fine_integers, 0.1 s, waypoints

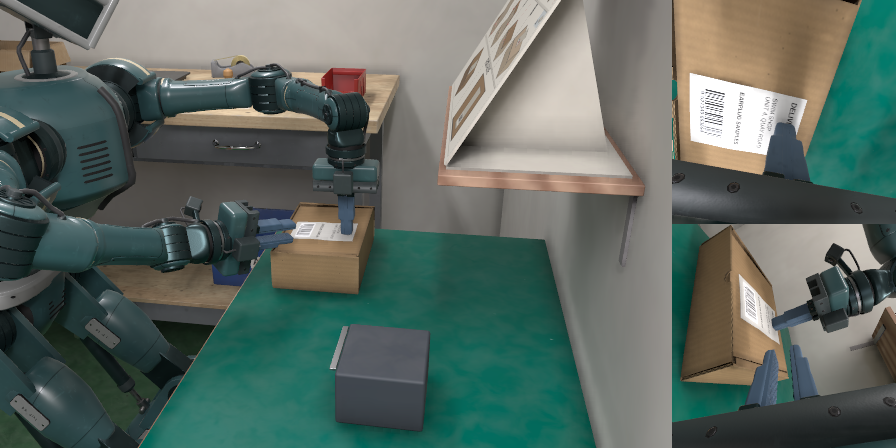R 454 -70 110, 69 71 -14, 22 -1 98, 15. L 543 28 82, 1 0 -100, 100 -1 1, 0. Base. Camera 698 -1086 568, -14 91 -39, 99 15 -1
45418,-6983,10985,9600,18888,17493,1526,54346,2824,8244,22246,22017,115,0,0,0,0

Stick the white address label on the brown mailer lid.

46027,-8597,11727,9206,18712,17518,1526,54353,2825,8044,22246,22186,-101,0,-45,-2,0
